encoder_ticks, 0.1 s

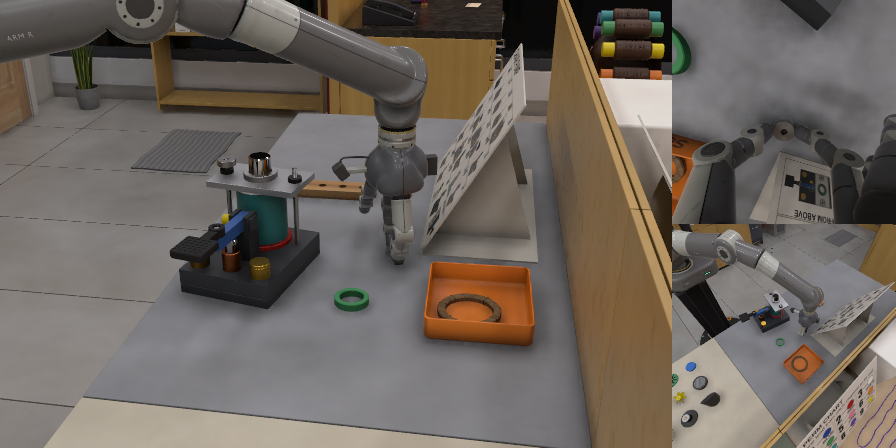R joints -25 75 -2 42 -18 74 -102, 745 314 24, 0 1 -100, -26 97 1, 27, tips 0 -27 176, 30 125 157, 0 24 178, -30 123 158. Torso joints 853. Base. Camera 812 -893 625, -12 90 -42, 99 13 -2
1764,2899,2029,2526,1841,2894,883,27,0,-27,176,30,125,157,0,24,178,-30,123,158,853,0,0,2048

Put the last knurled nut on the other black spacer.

1764,2899,2029,2525,1841,2895,883,12,0,-23,175,30,122,160,0,18,176,-30,123,159,853,0,0,2048
